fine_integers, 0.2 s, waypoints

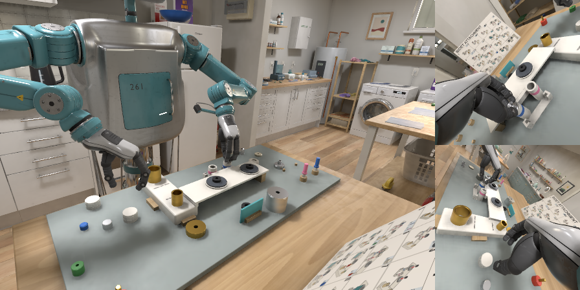R 410 -234 122, 2 2 -100, 71 70 2, 48, tips 15 15 125, 24 78 126, 6 78 126. L 428 108 93, 3 -1 -100, -94 34 -4, 10, tips 16 -32 125, 24 -58 126, 6 -58 125. Base. Camera 898 -439 436, -63 67 -39, 71 70 5
40952,-23351,12189,12070,28912,322,4844,1464,1496,12467,2393,7847,12567,628,7835,12587,42794,10798,9263,-17936,25563,-471,1049,1552,-3238,12475,2429,-5759,12600,585,-5816,12504,0,0,0

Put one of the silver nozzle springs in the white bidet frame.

41013,-23285,12227,12204,28894,263,4859,1471,1505,12469,2390,7853,12564,625,7751,12585,42797,10797,9210,-17738,25690,-477,1194,1452,-3138,12475,2440,-5810,12562,685,-6016,12604,-5,30,1
